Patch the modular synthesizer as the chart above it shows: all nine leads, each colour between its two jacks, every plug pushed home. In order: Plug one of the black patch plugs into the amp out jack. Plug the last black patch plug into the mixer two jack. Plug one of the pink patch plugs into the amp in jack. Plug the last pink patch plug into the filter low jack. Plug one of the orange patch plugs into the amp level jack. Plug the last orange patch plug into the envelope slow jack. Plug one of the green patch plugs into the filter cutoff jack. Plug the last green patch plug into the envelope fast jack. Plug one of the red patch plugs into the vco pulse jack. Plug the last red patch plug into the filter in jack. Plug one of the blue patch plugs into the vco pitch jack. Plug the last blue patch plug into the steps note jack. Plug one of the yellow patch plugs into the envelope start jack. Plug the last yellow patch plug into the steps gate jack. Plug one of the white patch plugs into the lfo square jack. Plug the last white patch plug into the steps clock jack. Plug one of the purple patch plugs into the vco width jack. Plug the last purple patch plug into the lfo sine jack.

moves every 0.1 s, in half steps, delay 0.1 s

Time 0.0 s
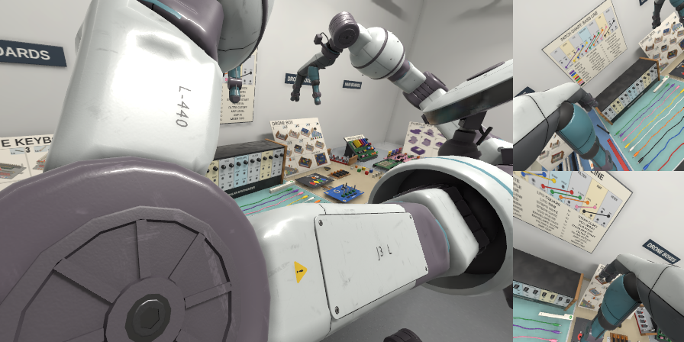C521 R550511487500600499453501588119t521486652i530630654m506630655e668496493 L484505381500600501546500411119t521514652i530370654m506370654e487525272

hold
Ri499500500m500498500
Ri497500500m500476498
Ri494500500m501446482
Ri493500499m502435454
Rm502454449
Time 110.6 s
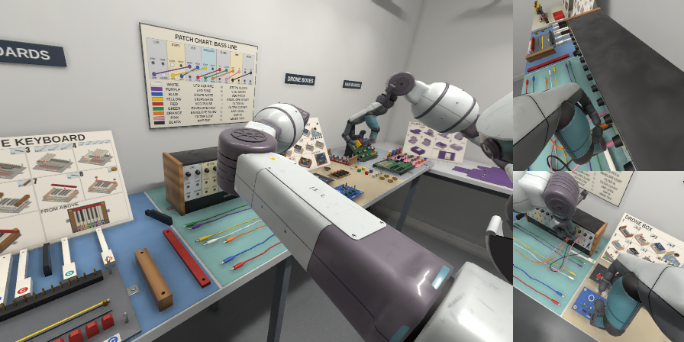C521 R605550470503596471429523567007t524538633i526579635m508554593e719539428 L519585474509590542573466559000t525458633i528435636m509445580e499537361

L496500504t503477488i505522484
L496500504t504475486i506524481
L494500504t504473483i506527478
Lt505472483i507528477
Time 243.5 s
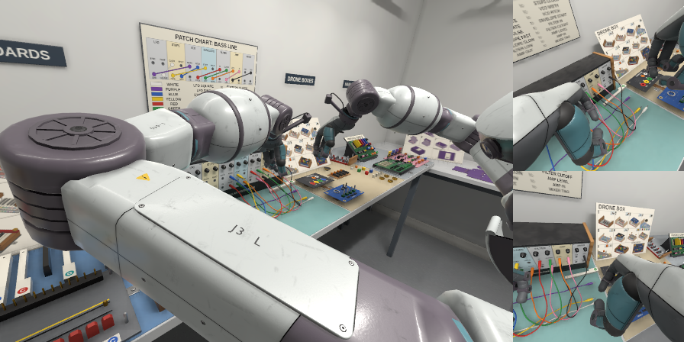C521 R563561455475595480495519598008t524538633i526578635m509554593e694529440 L526571434531595503533492406008t524462633i526421636m508446593e459527310

R604478538500444496500 L570542590506504498500e546522589
R604480538502446494500 L561556580504502498500e543530580
R600480538502446494500 L550564567
R594480534500448494500 L541570556504500500500
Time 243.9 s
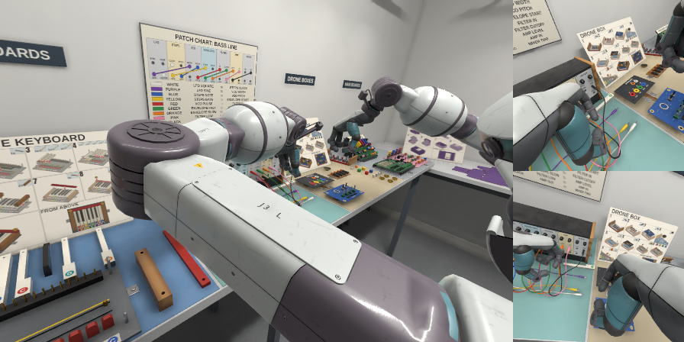C521 R588556463490596472454520587008t524538633i526578635m509554593e713537432 L543579456533594505529495405008t524462633i526421636m508446593e469531330

R576482527500458496500 L531564542
R553488519502472496500 L520552529e520528531
R527494508502484498500 L509530515e511512515
R508498502 L502512504
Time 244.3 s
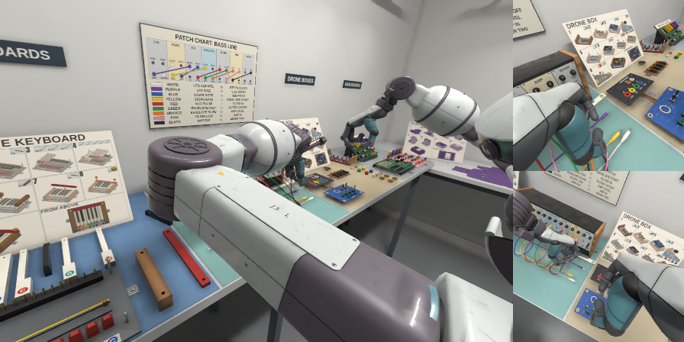C521 R604552469500596471432521570008t524538633i526578635m509554593e720541427 L550591465533594506529496404008t524462633i526421636m508446593e475538340

hold
hold
hold
L522508501500496500500
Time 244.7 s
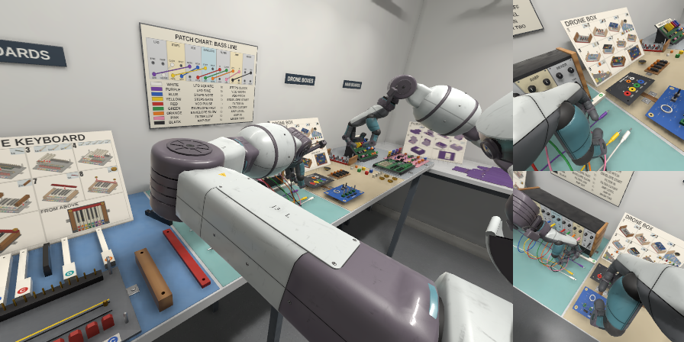C521 R606552469502596472429521567008t524538633i526578635m509554593e721541427 L550594466533594507529496405008t524462633i526421636m508446593e476539340

L542516499500490500500
L544526499500490500500
L528530500
R500500500 L514532499500496500500e504510506
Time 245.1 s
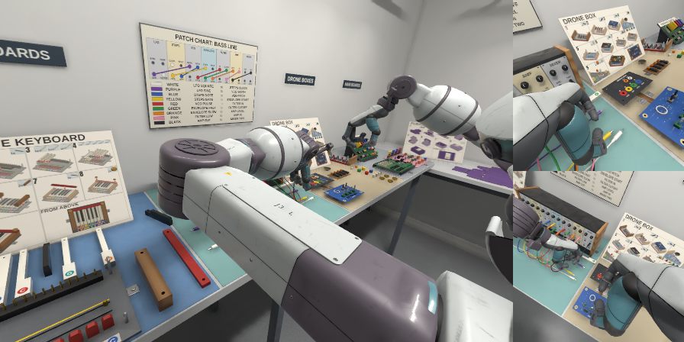C521 R606552469502596472429521567008t524538633i526578635m509554593e721541427 L557597466533594508534496406008t524462633i526421636m508446593e478540343

L504530500e502510504
L500528500500500500500e500512502
L500528500e498516500
L500526500e500514502
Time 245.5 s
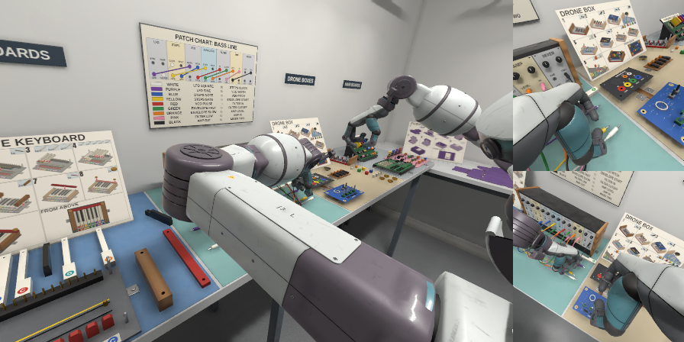C521 R606552469502596472429521567008t524538633i526578635m509554593e721541427 L558603466533594509536496407008t524462633i526421636m508446593e479542345

L500528500e500516502
L500528500e498514498
L500524500
L500516500
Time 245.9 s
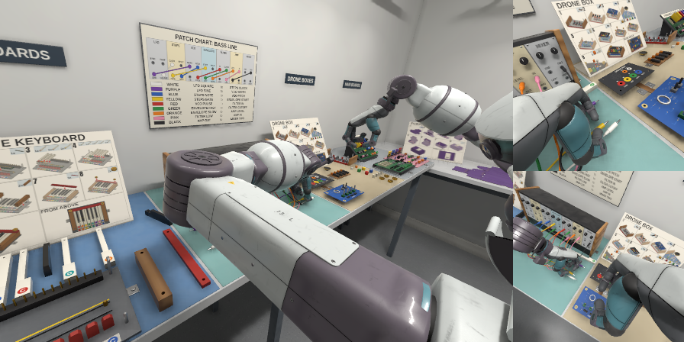C521 R606552469502596472429521567008t524538633i526578635m509554593e721541427 L558609466533594509535496407008t524462633i526421636m508446593e479545345

hold
hold
hold
Lt500500501
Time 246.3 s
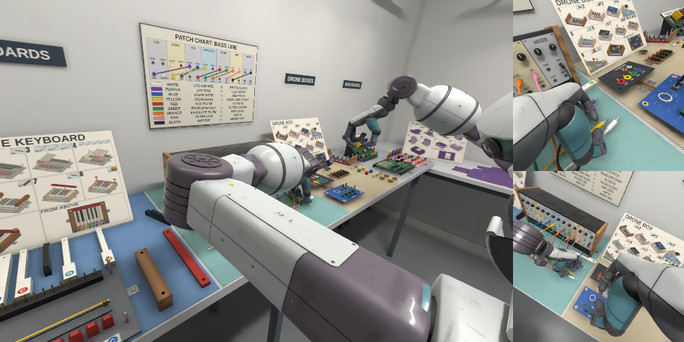C521 R606552469502596472429521567008t524538633i526578635m509554593e721541427 L558610466533594509535497407008t524462633i526422635m508446593e479546345

Lt500497500i500503500
Lt500495500i500505500
L500502500i501505500
Li501505500
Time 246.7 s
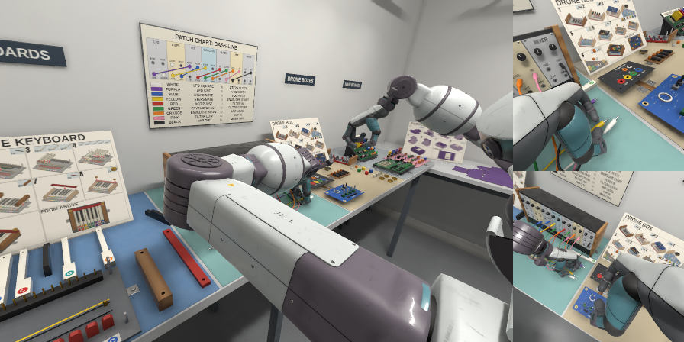C521 R606552469502596472429521567008t524538633i526578635m509554593e721541427 L558610466533594509535497407005t524460633i526424635m508446593e479546345

Lt500497500i501505500
Lt500497500i500505500
L500502500t500501500i500505500
Lt500499499i500502499
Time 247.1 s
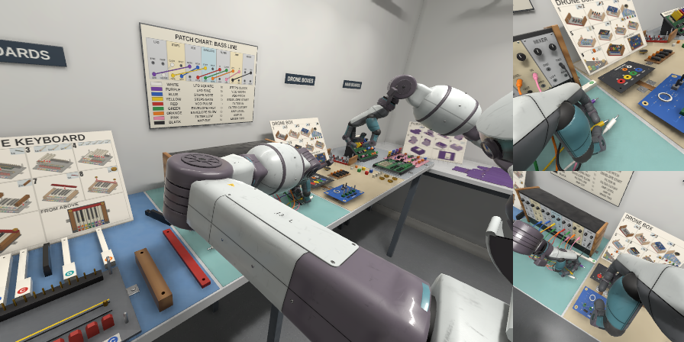C521 R606552469502596472429521567008t524538633i526578635m509554593e721541427 L558610466533594509535496407000t524457633i527431635m508446593e479546345

Lt501496498i501503498m500500497
Lt500496499m500500496
L500502500m500500496
L500504500t500497499i500503499m500500497
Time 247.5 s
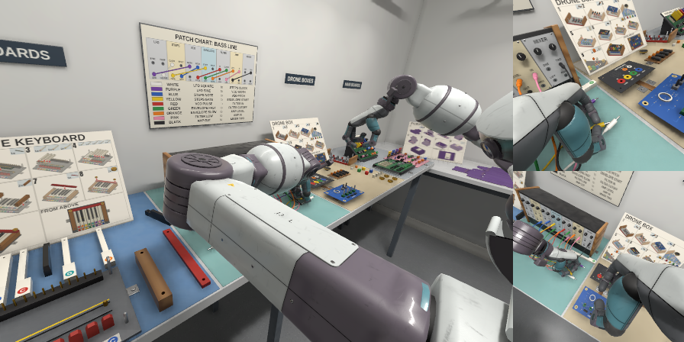C521 R606552469502596472429521567008t524538633i526578635m509554593e721541427 L558610466533594509535496407000t524456632i528432635m508446589e479546345

Lt500496499m500500497
L500502500t500495499i500504499m500500496
hold
Lt501494498i501505497m500500497
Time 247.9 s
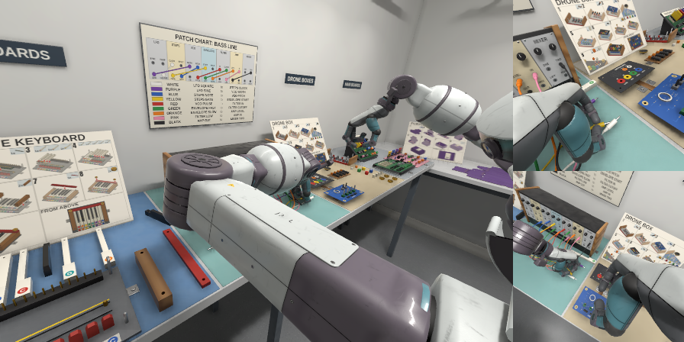C521 R606552469502596472429521567008t524538633i526578635m509554593e721541427 L558610466533594509535496407000t524455633i527432635m508446585e479546345

Lt501493498i501506497m500499497
hold
Lt501492497i502508496m500499498
hold
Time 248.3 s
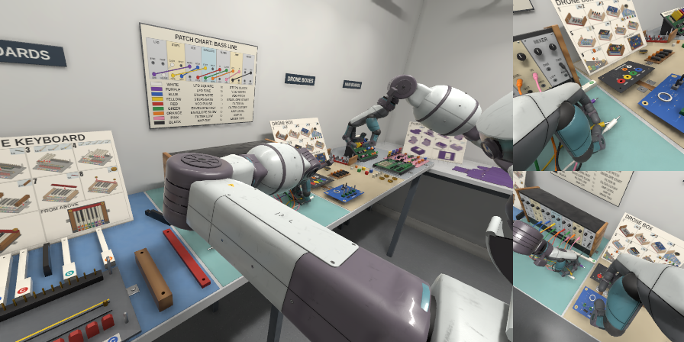C521 R606552469502596472429521567008t524538633i526578635m509554593e721541427 L558610466533594509535496407000t524455633i527432635m508445582e479546345

Lm500500498
hold
hold
hold
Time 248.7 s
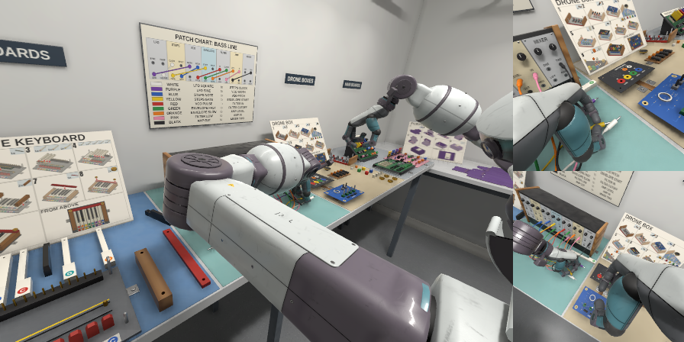C521 R606552469502596472429521567008t524538633i526578635m509554593e721541427 L558610466533594509535496407000t524455633i528432636m508444580e479546345

hold
hold
hold
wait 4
L500488502t501490496i501510495m500500499
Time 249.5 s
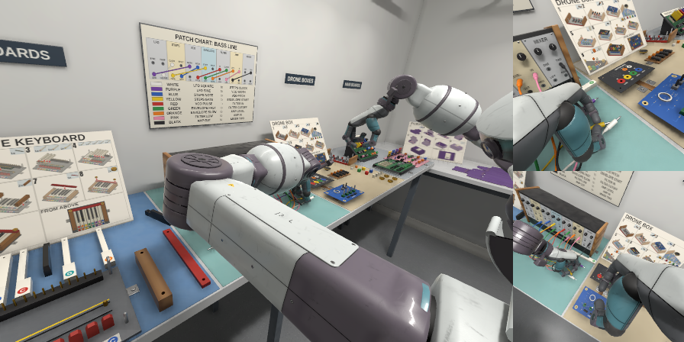C521 R606552469502596472429521567008t524538633i526578635m509554593e721541427 L558610466533594509535496407000t524455633i528432636m508444580e479546345

L500472500t501489495i501511494
L504452496500498500500t501490496i501510495
L509442481500494500500t501494497i501507496e495462490
L527440448498482498500t501495498i501506497e497450490
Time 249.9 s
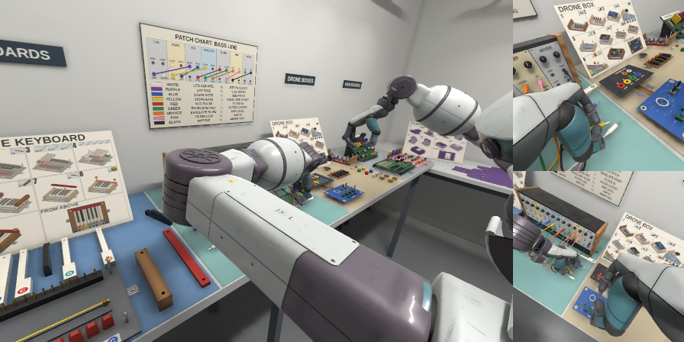C521 R606552469502596472429521567008t524538633i526578635m509554593e721541427 L559604465533594509536496407000t524455633i527432636m508444579e479544344

L543446413496468496500e495444484
L545456387494458496500t501494497e495446482
L531458376492454496500t501492497i502508496e495448480
L494462374490452497500t501491496i502509495e482454463
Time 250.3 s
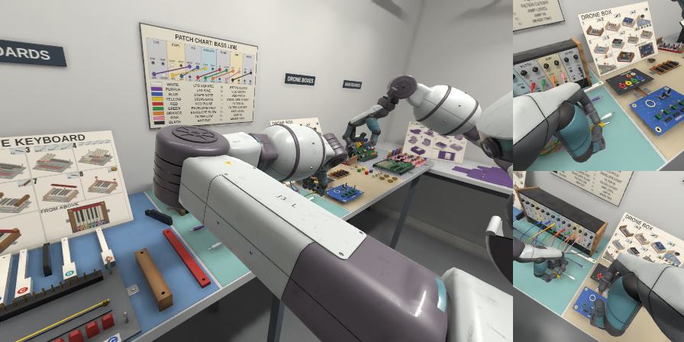C521 R606552469502596472429521567008t524538633i526578635m509554593e721541427 L565594450533593514554494416000t524455633i527432636m509444579e477533341

Re496506502 L459462380490452495500t501490495i502510494e467458448
L427464390492454494500t501489495i501511494e458464428
L412468397492456494500t502488494i502512493e453474419
L404468402492456494500e452476411
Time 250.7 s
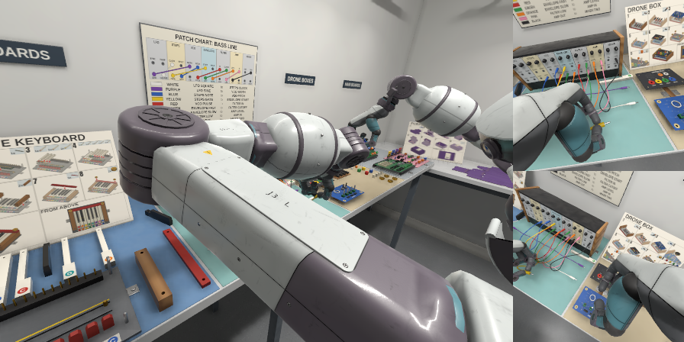C521 R606552469502596472429521567008t524538633i526578635m509554593e720542427 L559586426531593521578488439000t524455634i527432636m509444579e471525330

L404468404492456494500e454480407
L400468408494456494500e460478402
L395466416494456494500e462482398
L387462429496456494500e466488398
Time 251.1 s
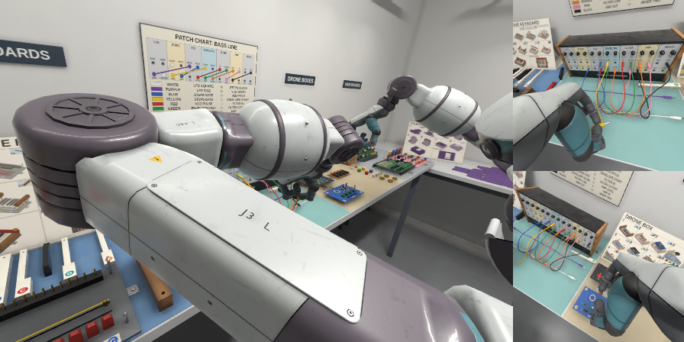C521 R606552469502596472429521567008t524538633i526578635m509554593e720542427 L539580406528592527592482466000t524455634i528432636m509444579e461521310

L380462445496454494500e472494408
L374464470496452492500e479498423
L369476494496452492500e487500445
R500502502 L377508524498450492500e491516481
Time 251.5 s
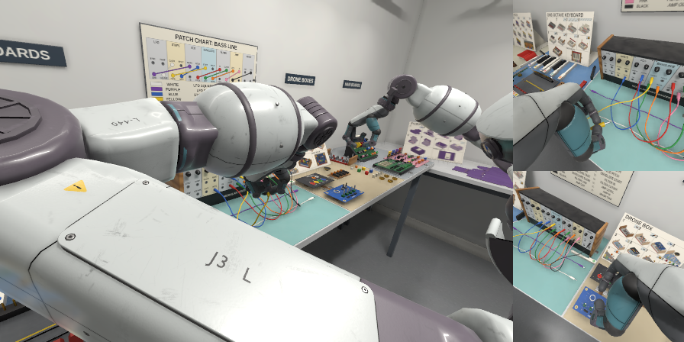C521 R606552469502596472429521567008t524538633i526578635m509554593e720542427 L515572395523591534597477498000t524455634i528432636m508444579e454520291

L389544547500450494500e497526516
L408576562500450494500e498538540
L424590569502454496500e503540554
L434586570502458496500
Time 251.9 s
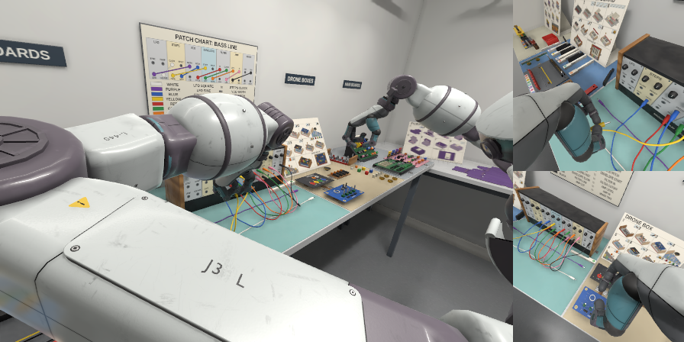C521 R606552469502596472429521567008t524538633i526578635m509554593e720541427 L492578403516590540591470531000t524455634i528432636m509444579e453525291

L438574570502462498500
L444550566504470498500
L450534559504476498500e513518545
L455520551504480500500
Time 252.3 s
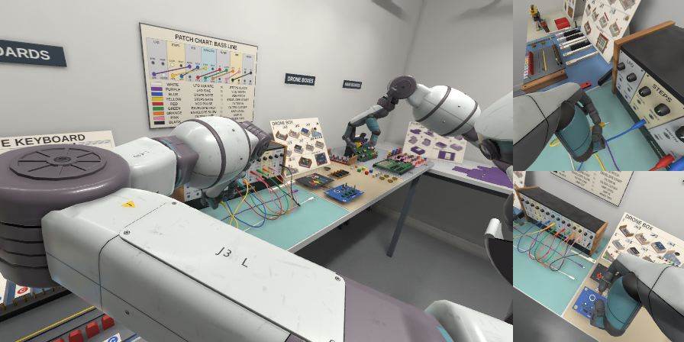C521 R606552469502596472429521567008t524538633i526578635m509554593e720542427 L478593419507589545577467554000t524455634i528432636m509444579e455533303

L463514542502484500500
L480510525502490500500
hold
L500500502
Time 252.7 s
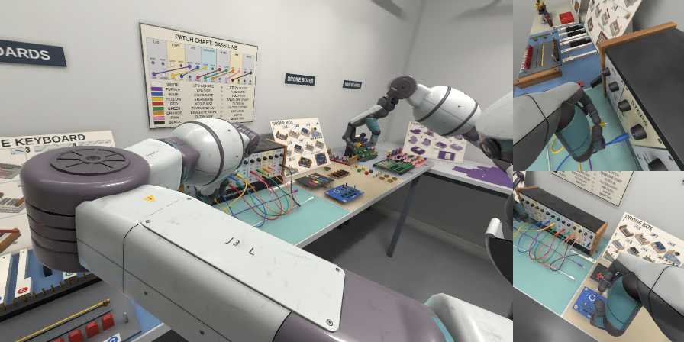C521 R606552469502596472429521567008t524538633i526578635m509554593e720541427 L471596426504589546571465561000t524455634i528432636m509444579e457535310

Lt501492496i501509495
Lt501495497i501506496
hold
hold
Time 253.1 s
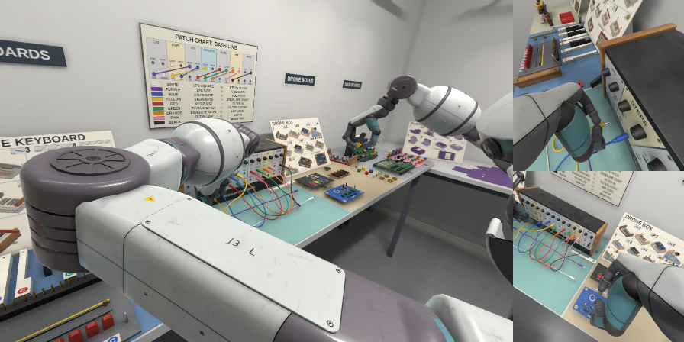C521 R606552469502596472429521567008t524538633i526578635m509554593e720541427 L471595426503588547572465561000t524455634i528432636m509444579e457535310

hold
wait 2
L493500508
L487498515
L485498519
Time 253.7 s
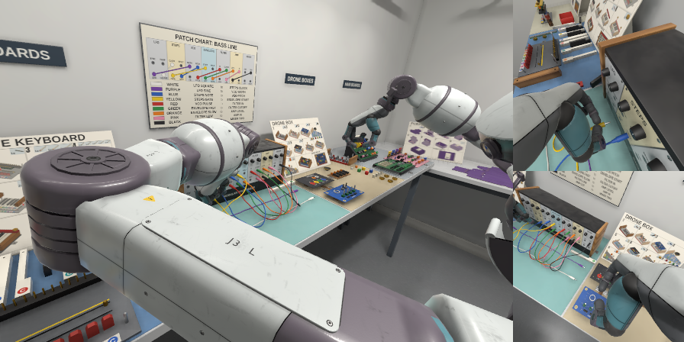C521 R606552469502596472429521567008t524538633i526578635m509554593e720541427 L471595426503588547572465561000t525455633i528432636m509444579e458536310

L487498515
L489500511500498502500
L493500508
L494500506
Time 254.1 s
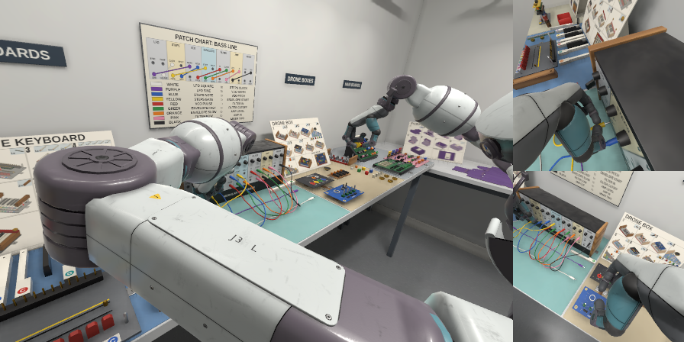C521 R606552469502596472429521567008t524538633i526578635m509554593e720541427 L468595430503588546571466561000t525455633i528432636m508444579e458536312

L496500506
hold
hold
L498500500
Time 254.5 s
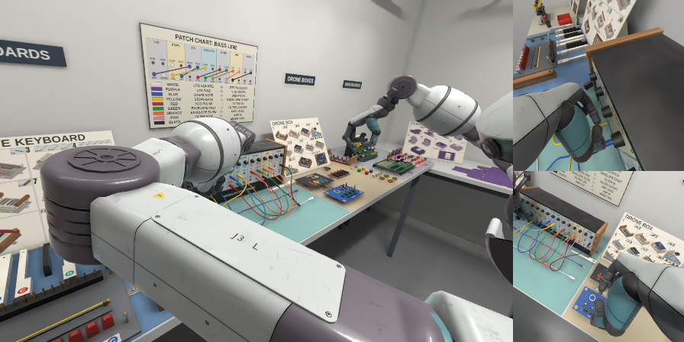C521 R606552469502596472429521567008t524538633i526578635m509554593e720541427 L467595431502589546571466561000t524455633i528432636m509444579e459536313

hold
Lt501492497i501507496
L498500502t502488495i502511494m500500501
L498500502500502498500t502485493i502514492
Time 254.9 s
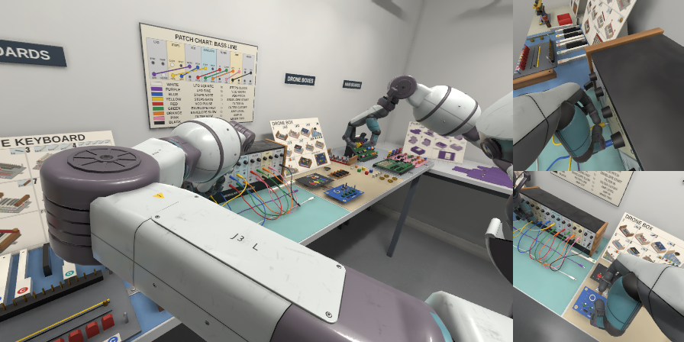C521 R606552469502596472429521567008t524538633i526578635m509554593e720541427 L467595431502588547571466561000t524455633i528432636m509444579e459536313

L496500504t503484492i502515491e502490502
L496498504t503482490i502518488e502494504
Lt504479488i503520486m500500499e502496504
L496502502t505476486i505523484
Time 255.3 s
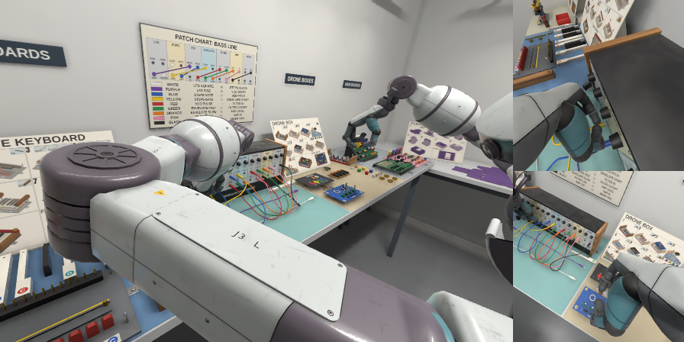C521 R606552469502596472429521567008t524538633i526578635m509554593e720542427 L467595431503588547572465561000t524454634i527432636m508444580e459535313

Lt505474483i506525481
L496502502t506471481i507527479
hold
L494502502i507527479
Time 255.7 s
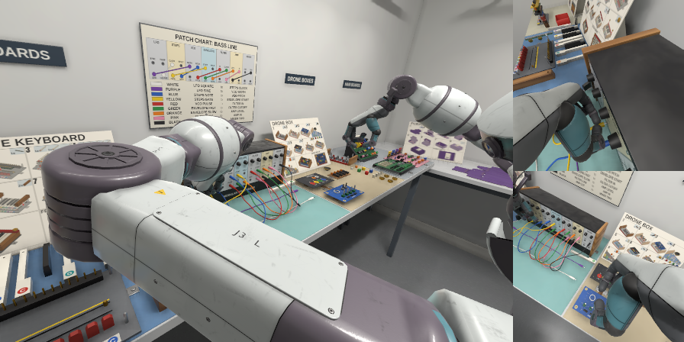C521 R606552469502596472429521567008t524538633i526578635m509554593e721541427 L467595432503588547572465560000t524454634i527432636m509444579e459535314

L494502502
L494502502
L492502506
L489502509
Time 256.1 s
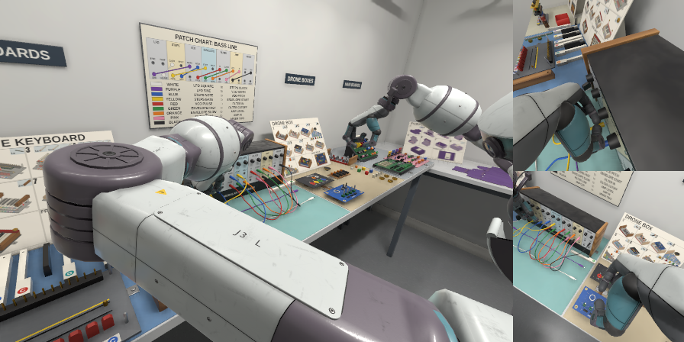C521 R606552469502596472429521567008t524538633i526578635m509554593e721541427 L467595432503588547572465560000t524454634i527432637m509444579e459535314

L487502511
L485502513
L485504513
L483504513
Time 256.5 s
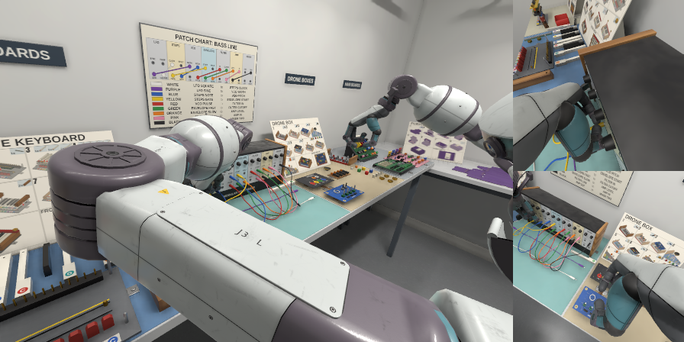C521 R606552469502596472429521567008t524538633i526578635m509554593e721541427 L466594433504589546572466560000t523454633i527432637m509444579e460535315

L481504515
L479504517
hold
Lt508472482
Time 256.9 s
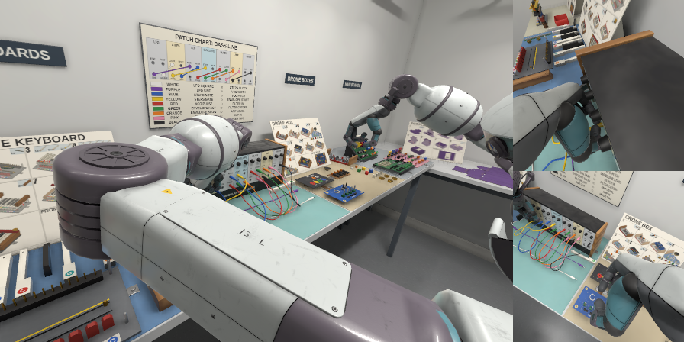C521 R606552469502596472429521567008t524538633i526578635m509554593e721541427 L465594434503589546572466561000t520454633i527432637m509444579e460536316

L494506502
hold
hold
hold
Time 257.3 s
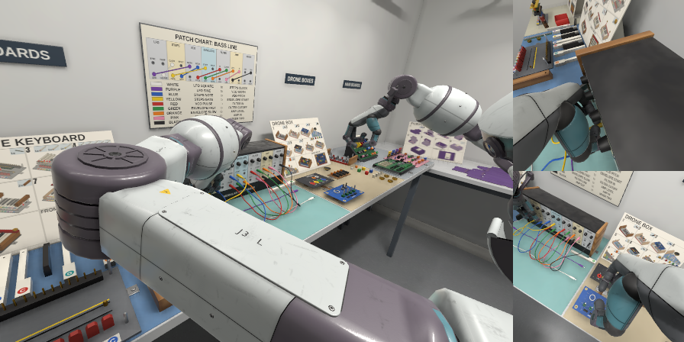C521 R606552469502596472429521567008t524538633i526578635m509554593e721541427 L465594434503588547571465561000t520454633i527432637m509444579e460536315

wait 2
L490504505
L488504507
hold
L487506509
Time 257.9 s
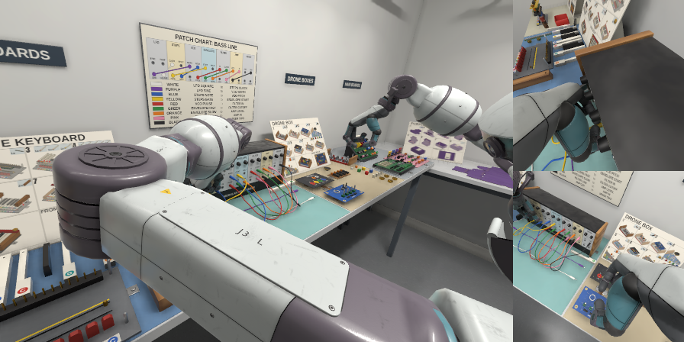C521 R606552469502596472429521567008t524538633i526578635m509554593e721541427 L465594434503589546572466561000t520453633i527432637m509444579e460536316

hold
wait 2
L488504507t504485492i503516490
L490504505t500500501i500501500
L492504502t500501500i499500500
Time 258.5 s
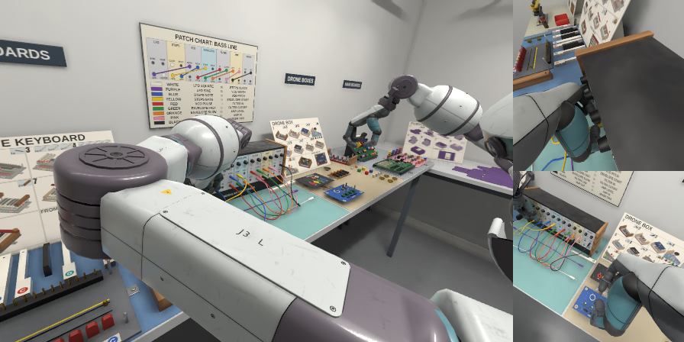C521 R606552469502596472429521567008t524538633i526578635m509554593e721541427 L465594434503588546571466561000t520454633i528432637m509444579e460536316

L494506502i499499500
L496506500t501501500i500498500
L498502498i500497500
L497484490t501504500i499493500m500500501
